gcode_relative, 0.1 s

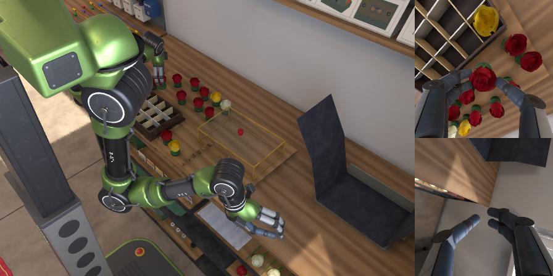R 281 -536 247, 42 -66 -62, 33 -52 79, 13, tips 0 -15 146, 12 14 146, -12 14 147. L 584 381 123, 0 0 -100, 72 69 0, 39, tips 0 28 145, 12 -29 147, -12 -27 146. Base. Camera -203 -835 1164, 46 53 -71, 74 -68 -3

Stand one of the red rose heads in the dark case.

T1 G91 G1 X0.0 Y0.0 Z0.0 A0.0 B0.0 C0.0 S12.2
T2 G91 G1 X-20.7 Y10.7 Z6.4 A0.0 B0.0 C0.0 S23.8
